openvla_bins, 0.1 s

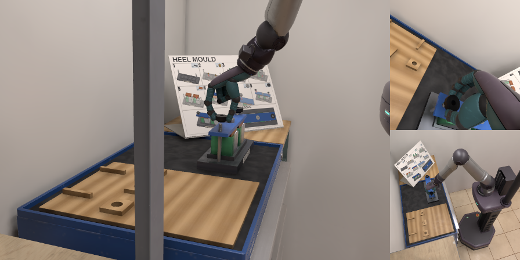R 69 -37 985, -3 97 25, -88 -15 45, 24, tips 15 26 124, 24 65 125, 7 65 125, -10 43 56, -22 42 51. Base. Camera 357, 3 -97 -25

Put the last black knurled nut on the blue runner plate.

127 129 129 122 130 119 25 128 128 128 128 128 128 128 128 128 128 128 128 128 128 128 128 128 128
